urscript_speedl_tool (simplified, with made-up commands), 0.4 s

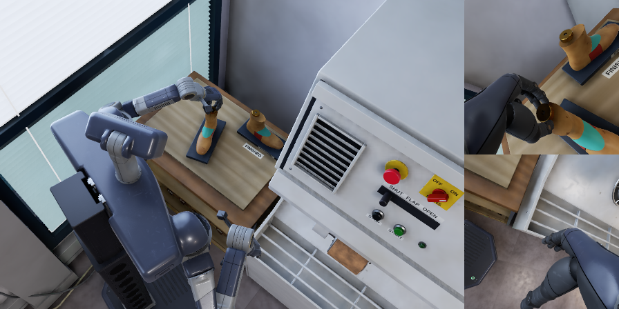R 93 1428 439, -34 91 -25, 73 42 53, 96, tips 15 -12 123, 21 106 124, 4 106 125, -13 107 122, -28 104 102. L 0 1496 1086, 0 100 0, -78 0 -62, 26, tips 16 -25 124, 24 -66 126, 6 -65 125, -10 -41 66, -21 -39 59. Base. Camera 1666, 5 86 50, 100 -6 0

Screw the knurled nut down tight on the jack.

right: speedl(in_tool([0.001, -0.001, 0.000, 0.00, 0.00, 0.00]), a=5)
right: rq_move(0)
right: set_thumb([0.000, 0.000, 0.000])
right: set_index([0.000, 0.000, 0.000])
right: set_middle([0.000, 0.000, 0.000])
right: set_ring([0.000, 0.000, 0.000])
right: set_little([0.000, 0.000, 0.000])
left: speedl(in_tool([-0.001, 0.001, 0.001, 0.00, -0.01, 1.90]), a=5)
left: rq_move(231)
left: set_thumb([0.002, -0.023, -0.007])
left: set_index([-0.001, 0.012, -0.004])
left: set_middle([-0.003, 0.010, -0.003])
left: set_ring([0.000, 0.000, -0.010])
left: set_little([0.003, -0.002, -0.011])
set_base([0.000, 0.000, 0.000])
